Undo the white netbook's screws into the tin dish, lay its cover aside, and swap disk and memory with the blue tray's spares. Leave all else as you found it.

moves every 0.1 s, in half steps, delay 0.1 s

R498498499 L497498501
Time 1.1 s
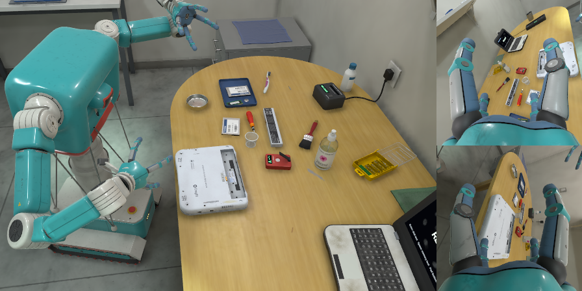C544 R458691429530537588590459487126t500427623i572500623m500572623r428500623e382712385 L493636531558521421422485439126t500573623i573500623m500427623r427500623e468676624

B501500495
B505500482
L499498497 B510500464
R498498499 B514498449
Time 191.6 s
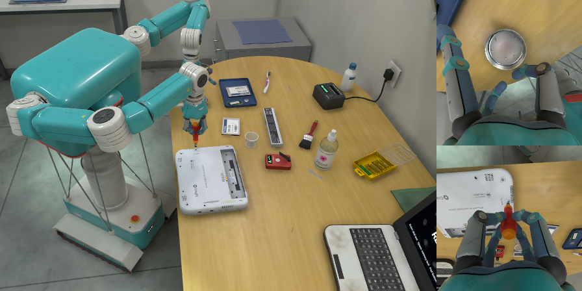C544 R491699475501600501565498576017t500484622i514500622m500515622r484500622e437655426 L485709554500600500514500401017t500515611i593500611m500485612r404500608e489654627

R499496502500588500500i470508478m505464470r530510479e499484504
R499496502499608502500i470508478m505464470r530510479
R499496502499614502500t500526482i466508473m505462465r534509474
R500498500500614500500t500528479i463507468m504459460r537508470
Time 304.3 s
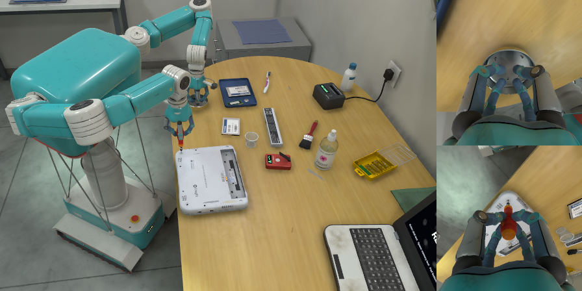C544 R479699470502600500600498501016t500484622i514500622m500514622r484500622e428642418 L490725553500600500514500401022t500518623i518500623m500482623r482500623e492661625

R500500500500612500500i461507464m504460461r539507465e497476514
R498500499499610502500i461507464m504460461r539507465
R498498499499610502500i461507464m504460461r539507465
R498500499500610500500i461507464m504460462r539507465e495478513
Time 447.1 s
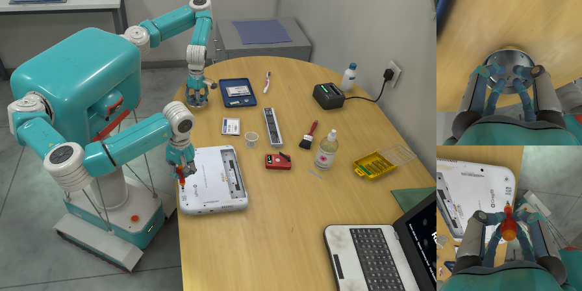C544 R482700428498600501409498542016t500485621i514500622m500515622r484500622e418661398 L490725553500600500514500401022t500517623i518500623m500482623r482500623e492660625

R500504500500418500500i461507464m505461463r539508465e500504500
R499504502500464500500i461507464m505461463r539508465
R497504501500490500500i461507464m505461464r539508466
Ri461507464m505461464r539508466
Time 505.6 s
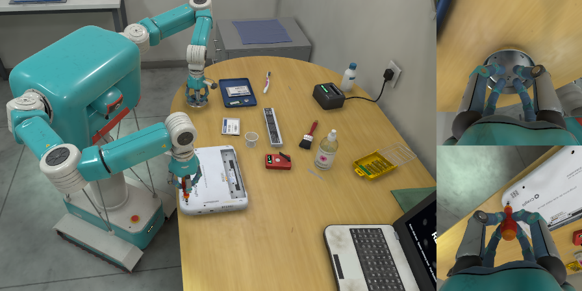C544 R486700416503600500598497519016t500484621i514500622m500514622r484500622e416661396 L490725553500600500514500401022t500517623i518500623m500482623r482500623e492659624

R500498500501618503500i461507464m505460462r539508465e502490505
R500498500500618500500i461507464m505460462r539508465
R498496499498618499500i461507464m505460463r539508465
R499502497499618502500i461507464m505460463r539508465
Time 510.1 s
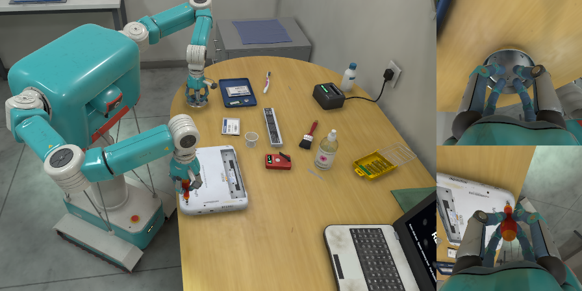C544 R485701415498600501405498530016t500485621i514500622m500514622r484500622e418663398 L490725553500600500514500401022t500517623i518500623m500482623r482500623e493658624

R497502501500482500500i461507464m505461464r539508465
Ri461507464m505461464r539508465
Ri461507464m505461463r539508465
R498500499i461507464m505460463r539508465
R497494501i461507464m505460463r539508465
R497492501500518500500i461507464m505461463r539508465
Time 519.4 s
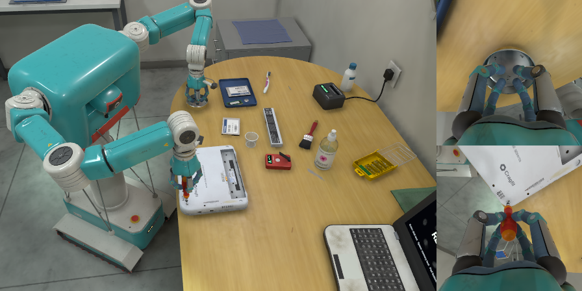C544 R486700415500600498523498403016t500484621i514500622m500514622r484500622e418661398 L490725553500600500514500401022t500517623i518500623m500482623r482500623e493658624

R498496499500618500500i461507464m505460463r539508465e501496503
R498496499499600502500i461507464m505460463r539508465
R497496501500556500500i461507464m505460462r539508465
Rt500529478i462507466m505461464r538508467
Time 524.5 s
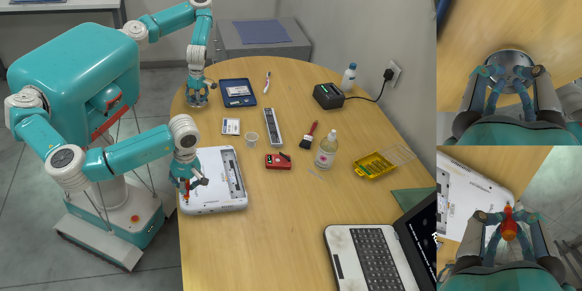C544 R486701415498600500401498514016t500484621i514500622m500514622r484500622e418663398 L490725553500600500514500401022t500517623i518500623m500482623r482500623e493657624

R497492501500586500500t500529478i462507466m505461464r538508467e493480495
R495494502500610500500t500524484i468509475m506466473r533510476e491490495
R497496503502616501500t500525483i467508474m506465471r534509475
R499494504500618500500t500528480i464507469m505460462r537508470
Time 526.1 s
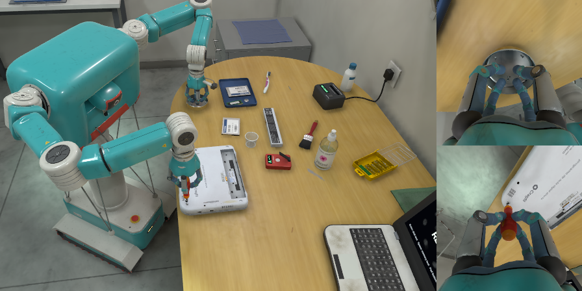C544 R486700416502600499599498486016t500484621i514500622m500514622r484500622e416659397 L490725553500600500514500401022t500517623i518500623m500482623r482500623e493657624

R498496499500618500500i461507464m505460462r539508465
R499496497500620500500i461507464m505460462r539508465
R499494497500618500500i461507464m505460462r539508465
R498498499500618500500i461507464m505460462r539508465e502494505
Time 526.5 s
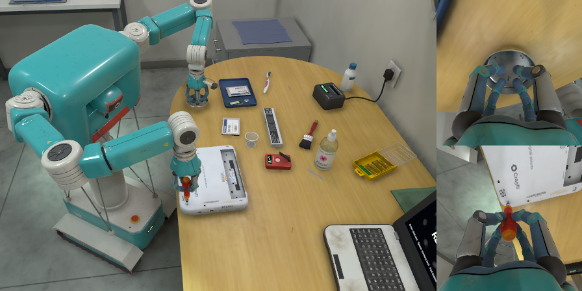C544 R487700415501600498553498415016t500484621i514500622m500514622r484500622e417659397 L490725553500600500514500401022t500517623i518500623m500482623r482500623e493658624

R498498499500618500500i461507464m505460462r539508465
R498496499500616500500i461507464m505460462r539508465
R496502499501616503500i461507464m505460462r539508465
R498496499500580500500i461507464m505460462r539508465
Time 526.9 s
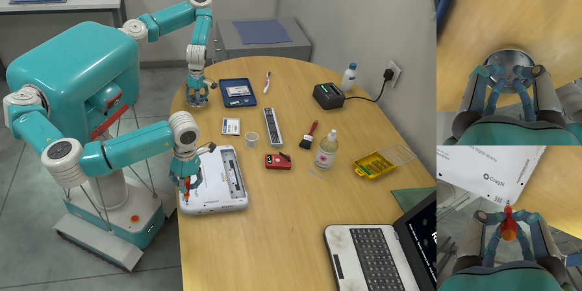C544 R486700415499600498470498405016t500484621i514500622m500514622r484500622e417658398 L490725553500600500514500401022t500517623i518500623m500482623r482500623e493657624

R497496501500534500500i461507464m505460462r539508465
R497496501t500526482i465508471m506463469r536509472
Rt500523485i470509478m507469476r530509479
Rt500523486i470509479m506467474r530509480
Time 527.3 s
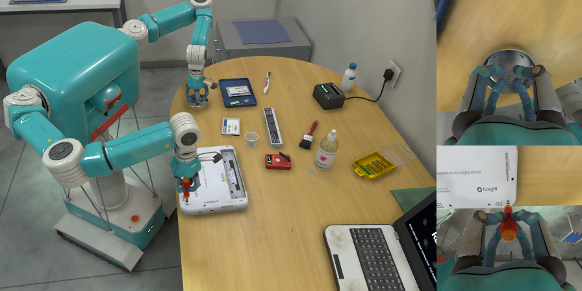C544 R486700415498600499438498422017t500484621i514500622m500514622r484500622e418658398 L490725553500600500514500401022t500517623i518500623m500482623r482500623e493657624

Ri470509478m506464470r530509479
R497500501i470509478m506464470r530509479
R499504502i470509478m506464470r530509479
R500506500500496500500i470509478m506465470r530509479
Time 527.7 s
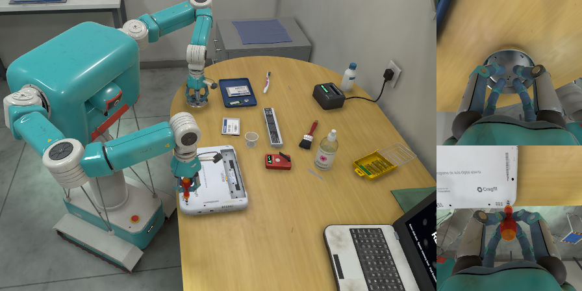C544 R486700415498600499438498421017t500484622i514500622m500514622r484500622e417659398 L490725553500600500514500401022t500517623i518500623m500482623r482500623e493657624

R500506500500460500500t500526482i467508473m505462465r534509474e499498497
R499506502500416500500t500528479i464507469m505460460r537508470
R499504502500390500500t500531476i461506464m504459458r540507465
R499504502500382500500i461507464m505460462r539507465
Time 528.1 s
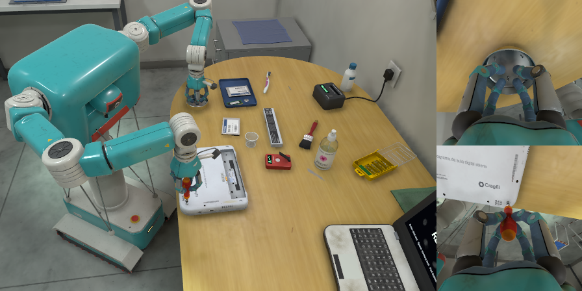C544 R486701415499600498464498407017t500484622i514500622m500514622r484500622e418658398 L489725553500600500514500401022t500517623i518500623m500482623r482500623e493658624

R497504501500380500500i461507464m505461464r539507465e494504498
R497504503501380498500i461507465m505461465r539507466
R497504503501380498500i461507464m505461463r539507465
R497502503500382500500i461507464m505461464r539507465
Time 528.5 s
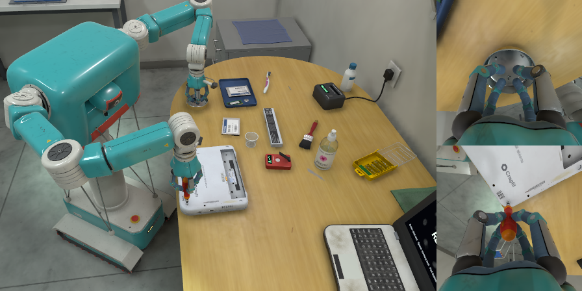C544 R486701415501600498548498413016t500484622i514500622m500514622r484500622e417659398 L490725553500600500514500401022t500517623i518500623m500482623r482500623e493656624

R499502502498382499500i461507464m505461464r539507465
R497502501498382499500i461507464m505461464r539507465e497500497
R497502501500382500500i461507465m505461464r539507466
R497502501500382500500i461507465m505461464r539507466
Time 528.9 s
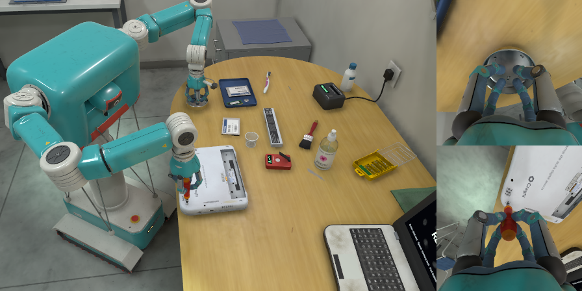C544 R486701416503600499598497481016t500484622i514500622m500514622r484500622e416660397 L490725553500600500514500401022t500517623i518500623m500482623r482500623e493657624

R496502500500382500500i461507465m505461464r539507466
R496502500500380500500i461507465m505461464r539507466
R496502500500380500500i461507465m505461464r539507466e498500499
R496502499500382500500i461507465m505461464r539507466
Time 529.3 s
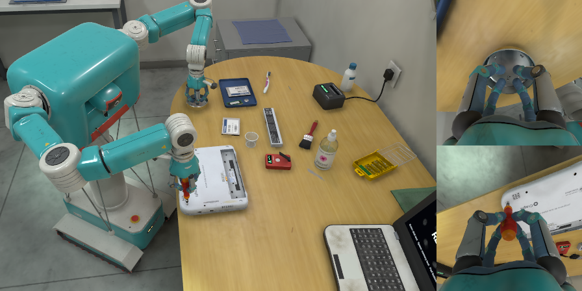C544 R486701416502600501578498563016t500484621i514500622m500514622r484500622e416661397 L490725553500600500514500401022t500517623i518500623m500482623r482500623e493657624

R496502499500382500500i461507465m505461464r539507466
R498502499500380500500i461507465m505461464r539507466
R498502499500382500500i461507465m505461464r539507466
R498502499500382500500i461507465m505461464r539507466
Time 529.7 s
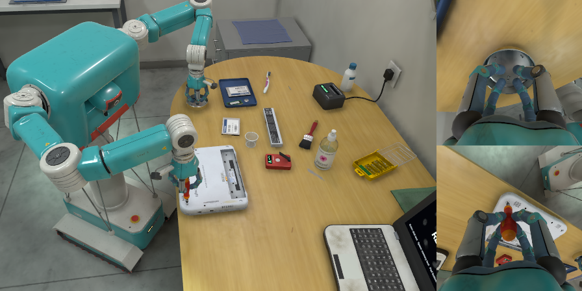C544 R485701416500600502502498600016t500484621i514500622m500514622r484500622e416661397 L490725553500600500514500401022t500517623i518500623m500482623r482500623e493657624

R498504499500382500500i461507465m505461464r539508466e504498501
R498504499500380500500t500530477i461507465m505461464r539508466
R500502500500380500500i461507464m505461464r539508465
R500502500500384500500i461507465m505461464r539508466
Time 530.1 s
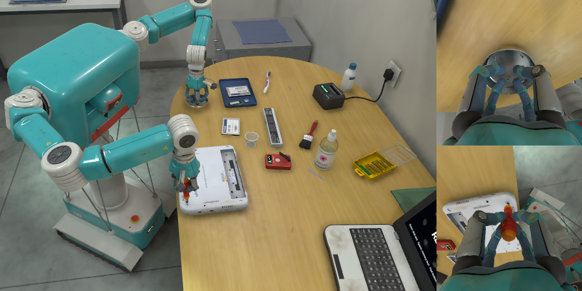C544 R485701415499600501425498566016t500484621i514500622m500514622r484500622e417661397 L489725553500600500514500401022t500517623i518500623m500482623r482500623e493657624

R498502499500422500500i461507465m505461464r539508465
R498504499502466501500i461507465m505461464r539508466
Ri461507465m505461464r539508466
R499502502i461507465m505461464r539508465
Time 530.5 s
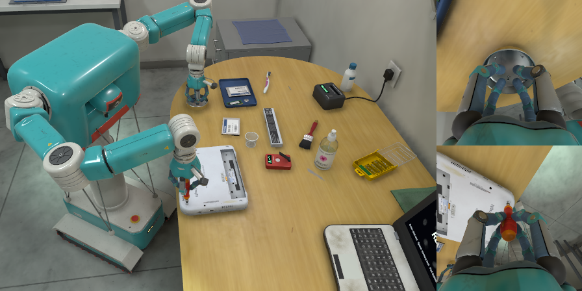C544 R486701415498600501401498515016t500484621i514500622m500514622r484500622e417661398 L490725553500600500514500401022t500517623i518500623m500482623r482500623e493657624

Ri461507465m505461464r539508465
R497498501i461507465m505461464r539508465
R497494501500504500500i461507465m505461464r539508465
R497494501500540500500i461507465m505461464r539508466e498492499
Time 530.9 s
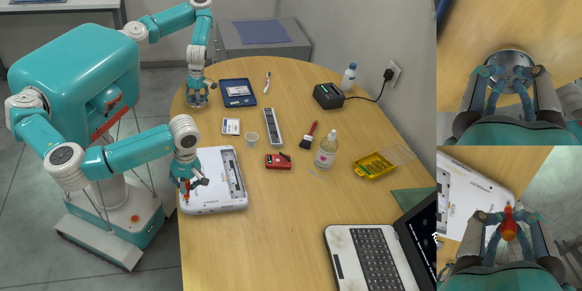C544 R486701415498600501401498514016t500484621i514500622m500514622r484500622e418661398 L490725553500600500514500401022t500517623i518500623m500482623r482500623e493657624

R497492503499586502500t500529478i462507467m505461465r538508467
R497494503499610502500t500524484i468509476m506467474r533510476
R497498503500616500500t500525483i467508474m506466473r534509475
R497496501500618500500t500528480i464507469m505461463r537508470
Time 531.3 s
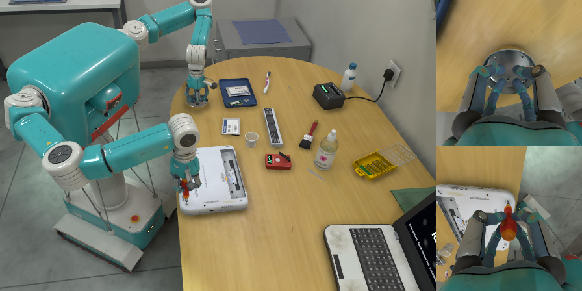C544 R485700415498600502421498561017t500484622i514500622m500514622r484500622e417660398 L490725553500600500514500401022t500517623i518500623m500482623r482500623e493657624

R497496503500618500500t500530476i461507464m504458455r540507465e495494496
R499496504499620502500i461507464m505459459r540507465
R501496503499618502500i461507464m505461464r539507465
R501496503502618501500i461507465m505462466r539507465
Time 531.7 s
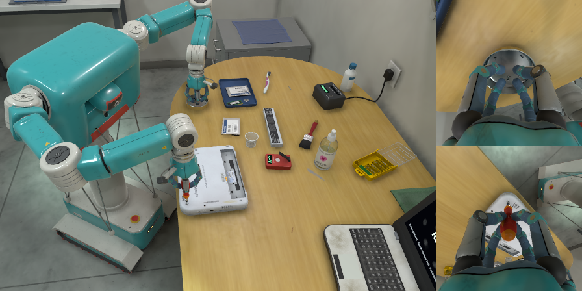C544 R485700416500600502496498600016t500484621i514500622m500514622r484500622e416660397 L490725553500600500514500401022t500517623i518500623m500482623r482500623e493657624

R499496502500618500500t500530477i461507465m505461464r539507465e496496499
R500496500500618500500i461507464m505460462r539507465
R499496502500620500500i461507465m505460463r539507465
R501500503502620501500i461507465m505461464r539507465e502496501
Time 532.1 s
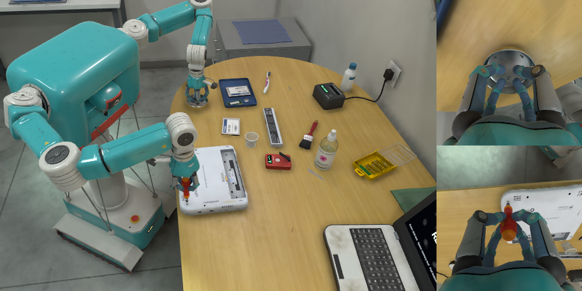C544 R486700416502600501574498568016t500484621i514500622m500514622r484500622e416659397 L490725553500600500514500401022t500517623i518500623m500482623r482500623e493656624

R502496501499618502500i461507465m505461464r539508465
R500494500499618502500i461507464m505461463r539508465
R500496500500618500500i461507465m505460463r539508465
R501498498500618500500i461507465m505461463r539508465
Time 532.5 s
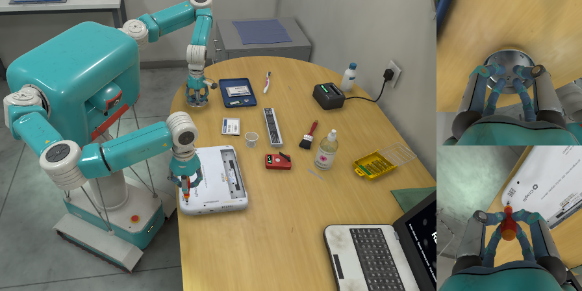C544 R486700416502600499599498487016t500484621i514500622m500514622r484500622e416659397 L490725553500600500514500401022t500517623i518500623m500482623r482500623e493656624

R498498499500618500500i461507465m505461464r539508465e501494503
R498498499500618500500i461507464m505461463r539508465 Le500504500
R498496499500618500500i461507465m505460463r539508465e503494503
R499500497501618503500i461507465m505461463r539508465 Le500506500
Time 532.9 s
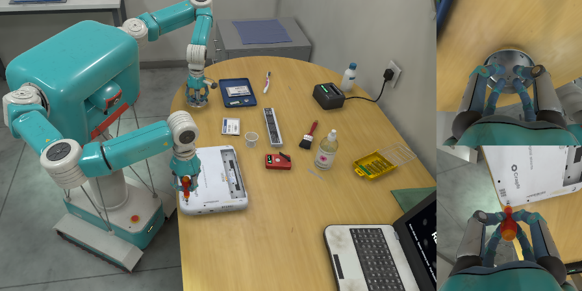C544 R486700416501600498554497416016t500484621i514500622m500514622r484500622e417658398 L490725553500600500514500401022t500517623i518500623m500482623r482500623e493656624

R498494499500620500500i461507464m505461463r539508465e503490503
R496500500499620502500i461507464m505461463r539508465
R498494499500614500500i461507464m505461463r539508465
R498500499500578500500i461507464m505461463r539508465
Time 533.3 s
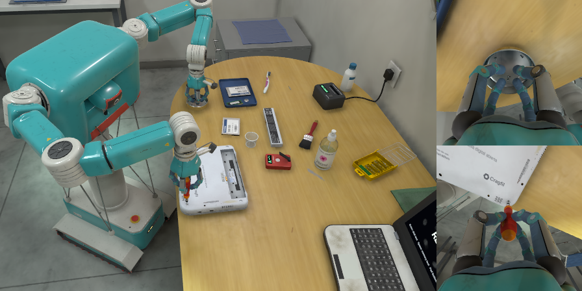C544 R486700415499600498469498405016t500484621i514500622m500514622r484500622e417657398 L490725553500600500514500401022t500517623i518500623m500482623r482500623e493656624

R498496499500534500500i461507464m505461463r539508465
Rt500527481i465508471m506464470r536509471
Rt500523485i470509478m507469477r530509479
Ri470509478m506468475r530509479
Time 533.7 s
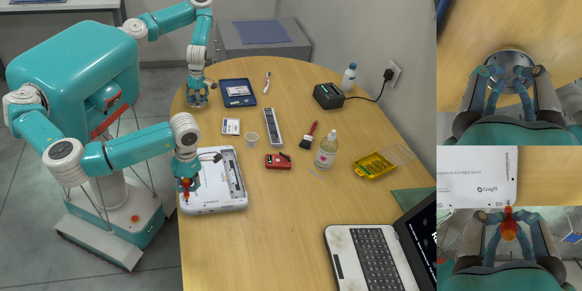C544 R486700415498600499438498421017t500484621i514500622m500514622r484500622e417658398 L490725553500600500514500401022t500517623i518500623m500482623r482500623e493656624

R500498500i470509478m506464470r530509479
R500500500i470509478m506464470r530509479
R499504502i470509479m506465471r530509479
R499506502500498500500t500523485i470509478m506465471r530509479
R499504502500462500500t500524484i468508476m506463468r532509477
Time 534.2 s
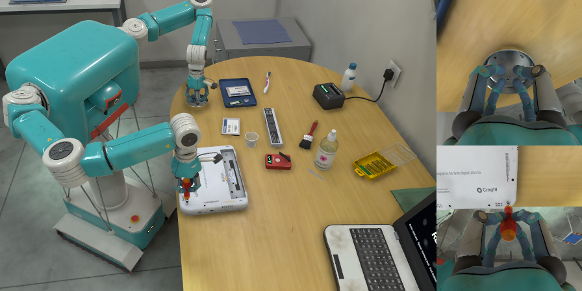C544 R486701415498600499438498421017t500484622i514500622m500514622r484500622e417658399 L490725553500600500514500401022t500517623i518500623m500482623r482500623e493656624

R499504502500414500500t500527481i465508471m505461463r536508472
R499504502500388500500t500529478i462507467m505459459r538508468
R499504502500382500500t500530476i461506464m505459459r540507465
R497504503501380498500i461507464m505461463r539507465e495500496
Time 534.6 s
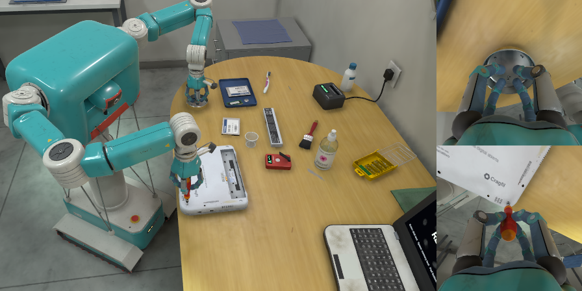C544 R487701415500600498495498400016t500484622i514500622m500514622r484500622e418659399 L490725553500600500514500401022t500517623i518500623m500482623r482500623e493656624

R497504503501378498500i461507464m505461465r539507465
R497504503498378499500i461507464m505461464r539507465
R497504503500382500500t500528480i464507469m506463468r537508470
R497504501500382500500t500530476i461507464m505461463r539507465
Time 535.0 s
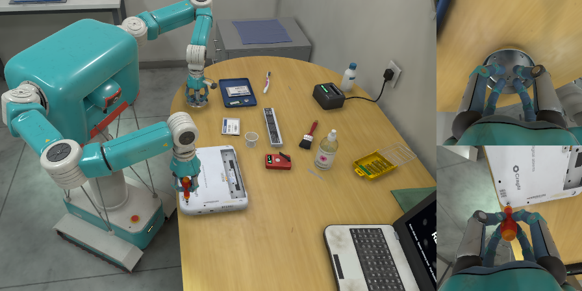C544 R486701416502600498574497433016t500484621i514500622m500514622r484500622e417659398 L490725553500600500514500401022t500517623i518500623m500482623r482500623e493655624

R497504501500382500500t500530477i461507464m505460462r539507465
R497504501500382500500i461507464m505460462r539507465
R497504501500380500500i461507464m505461464r539507465e495500496
R496502500500380500500i461507464m505461464r539507465
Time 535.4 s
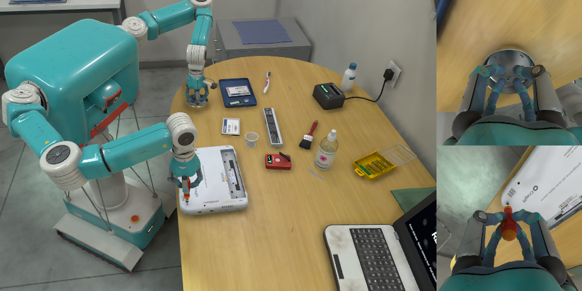C544 R486701416502600500599498512016t500484621i514500622m500514622r484500622e416660397 L490725553500600500514500401022t500517623i518500623m500482623r482500623e493656624

R496502500500380500500i461507464m505461464r539507465
R496504499500380500500i461507464m505460463r539507465
R496504499501380498500i461507464m505460463r539507465
R497504501501380498500i461507464m505461463r539507465
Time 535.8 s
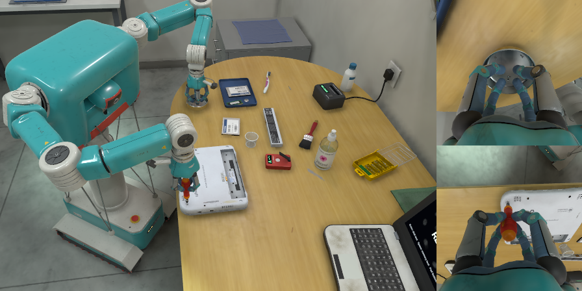C544 R486701416502600502554498584016t500484621i514500622m500514622r484500622e416660397 L490725553500600500514500401022t500517623i518500623m500482623r482500623e493656624

R498504499500380500500i461507464m505461464r539508465e504498501
R498504499500380500500i461507464m505461463r539508465
R498504499500382500500i461507464m505461463r539508465
R498504499500380500500i461507464m505460463r539508465
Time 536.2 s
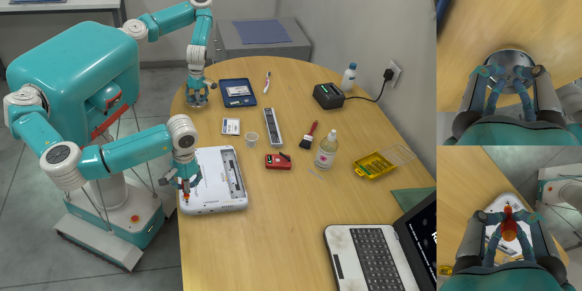C544 R485701416500600502470498595016t500485621i514500622m500514622r484500622e416660397 L490725553500600500514500401022t500517623i518500623m500482623r482500623e493657624

R500504500500380500500i461507464m505461463r539508465
R500504500500380500500i461507464m505461463r539508465e503498503
R500504500501384498500i461507464m505461463r539508465
R500504500501420498500i461507464m505461463r539508465
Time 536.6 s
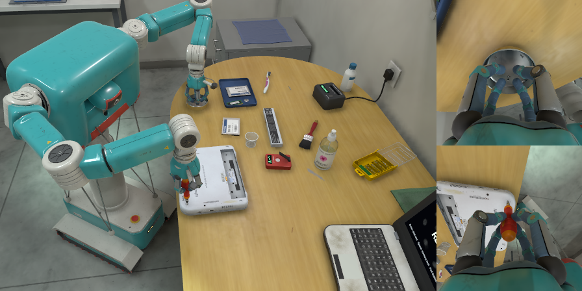C544 R486701415498600501408498539016t500485621i514500622m500514622r484500622e417660398 L490725553500600500514500401022t500517623i518500623m500482623r482500623e493656624

R500504500500464500500i461507464m505461463r539508465
Ri461507464m505461463r539508465
Ri461507464m505461463r539508465
Ri461507464m505461463r539508465
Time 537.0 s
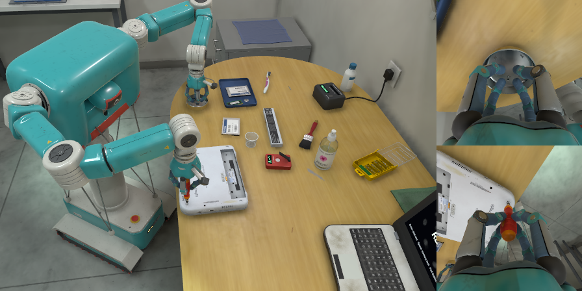C544 R486701415498600500401498514016t500484621i514500622m500514622r484500622e417660398 L490725553500600500514500401022t500517623i518500623m500482623r482500623e493656624

Ri461507464m505461463r539508465
R497502501i461507464m505461463r539508465
R497498501i461507464m505461463r539508465
R497494501500508500500i461507464m505461463r539508465
R497494501500548500500i461507464m505460463r539508465
R497494501502592501500i461507464m505460462r539508465
R497494501502614501500t500525482i466509472m506465471r535509473e496496499
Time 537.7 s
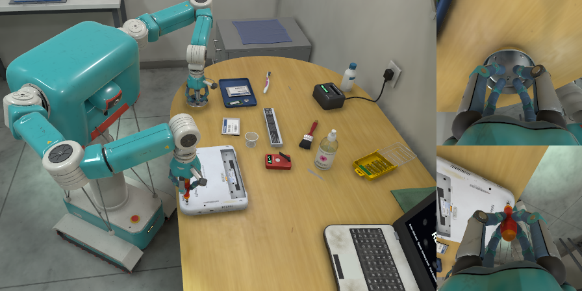C544 R486700415498600501404498528016t500484621i514500622m500514622r484500622e417660398 L490725553500600500514500401022t500517623i518500623m500482623r482500623e493657624

R499496504499616502500t500525483i467509474m506466473r534509475
R499496504499616502500t500527480i464508469m505461465r537508470
R499500504499618502500t500530477i461507464m504458456r539508465
R499496502500620500500i461507464m504459458r539508465e494496493
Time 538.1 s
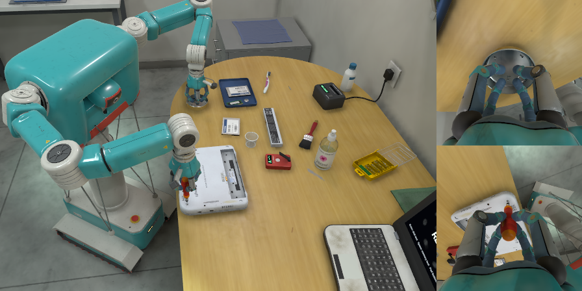C544 R485700416499600502458497591017t500484621i514500622m500514622r484500622e417660398 L490725553500600500514500401022t500517623i518500623m500482623r482500623e493656624

R499496504500618500500i461507464m505461464r539508465
R499496502499618502500i461507464m505462466r539508465
R499494502500618500500i461507464m505461464r539508465
R499496502500618500500i461507464m505460462r539508465
